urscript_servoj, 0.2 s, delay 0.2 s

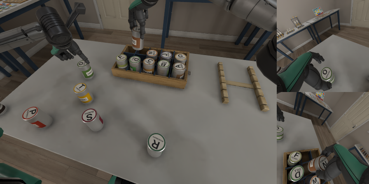R joints 106 -9 -86 44 87 -59 9, 627 184 998, 1 2 -100, 70 71 2, 43, tips 15 14 124, 23 72 126, 6 72 125, -10 43 56, -22 42 51. L joints 78 84 -68 123 47 -93 118, 490 409 933, 29 -7 -96, -26 -97 -1, 74, tips 15 -2 125, 24 -91 125, 6 -91 126, -10 -40 66, -21 -39 60. Torso joints 204. Base. Head 17 43. Camera 152 25 1244, 57 21 -79, 29 -96 -5
servoj([1.8584, -0.1537, -1.5072, 0.7662, 1.5193, -1.0215, 0.1594]) # right
rq_move(141) # right
set_thumb([0.015, 0.014, 0.124]) # right
set_index([0.023, 0.072, 0.126]) # right
set_middle([0.006, 0.072, 0.125]) # right
set_ring([-0.010, 0.043, 0.056]) # right
set_little([-0.022, 0.042, 0.051]) # right
servoj([1.3623, 1.4594, -1.1863, 2.1479, 0.8266, -1.6223, 2.0571]) # left
rq_move(58) # left
set_thumb([0.015, -0.002, 0.125]) # left
set_index([0.024, -0.091, 0.125]) # left
set_middle([0.006, -0.091, 0.126]) # left
set_ring([-0.010, -0.040, 0.066]) # left
set_little([-0.021, -0.039, 0.060]) # left
set_torso([0.204])
set_base([0.000, 0.000, 0.0000])
set_head([0.2982, 0.7507])

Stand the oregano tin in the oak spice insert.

servoj([1.8568, -0.1894, -1.5472, 0.7496, 1.4691, -1.0174, 0.1734]) # right
rq_move(181) # right
set_thumb([0.016, 0.030, 0.122]) # right
set_index([0.023, 0.066, 0.125]) # right
set_middle([0.006, 0.064, 0.123]) # right
set_ring([-0.011, 0.043, 0.056]) # right
set_little([-0.021, 0.041, 0.052]) # right
servoj([1.3154, 1.4568, -1.2144, 2.1432, 0.7825, -1.5762, 2.0945]) # left
rq_move(87) # left
set_thumb([0.015, -0.007, 0.125]) # left
set_index([0.024, -0.083, 0.125]) # left
set_middle([0.006, -0.084, 0.126]) # left
set_base([0.000, 0.000, -0.0002])
set_head([0.2956, 0.7482])
